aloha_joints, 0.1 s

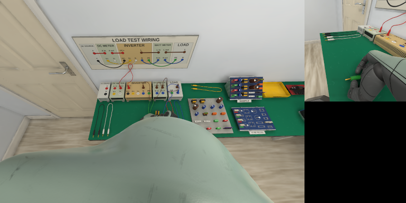R joints 4 -11 99 41 -94 -53, 331 133 0, -42 17 -89, 50 86 -7, 12, tips 22 34 128, 23 79 131, 8 53 89, -13 49 80. Torso joints 741. Base. Head 15 61. Camera 93 17 903, 46 12 -88, 26 -97 0
[0.073, -0.185, 1.736, 0.714, -1.640, -0.930, 0.11, 0.022, 0.034, 0.128, 0.023, 0.079, 0.131, 0.008, 0.053, 0.089, -0.013, 0.049, 0.080, 0.741, 0.000, 0.000, 0.000, 0.263, 1.072]

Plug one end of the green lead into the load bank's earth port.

[0.064, -0.188, 1.730, 0.720, -1.625, -0.930, 0.11, 0.022, 0.033, 0.129, 0.023, 0.079, 0.130, 0.008, 0.053, 0.089, -0.013, 0.049, 0.080, 0.741, 0.000, 0.000, 0.000, 0.265, 1.072]
